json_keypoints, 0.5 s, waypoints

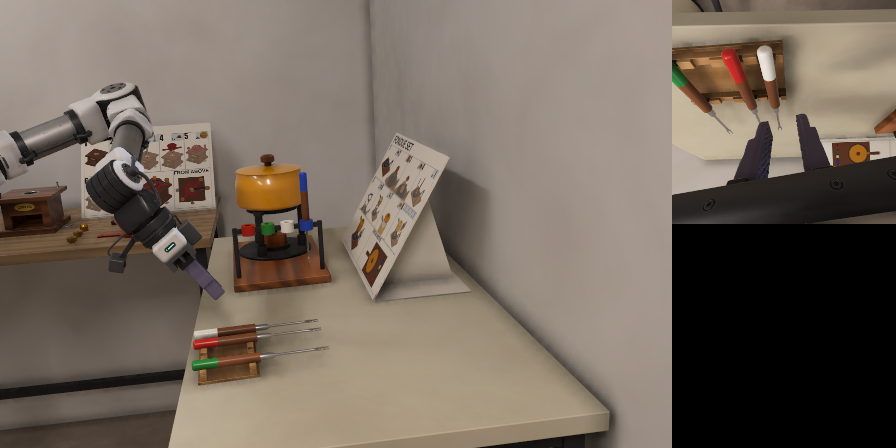R 717 -169 96, 58 3 -81, -18 98 -10, 27. Base. Camera 810 -1151 445, 11 96 -25, 99 -13 -6
{"arm": {"points": [646.6, -172.1, 193.3, 721.1, -191.9, 98.3, 712.5, -145.9, 93.6]}, "base": [0.0, 0.0, 0.000]}

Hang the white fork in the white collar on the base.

{"arm": {"points": [640.6, -188.0, 188.1, 710.4, -207.0, 89.5, 707.4, -160.1, 89.6]}}
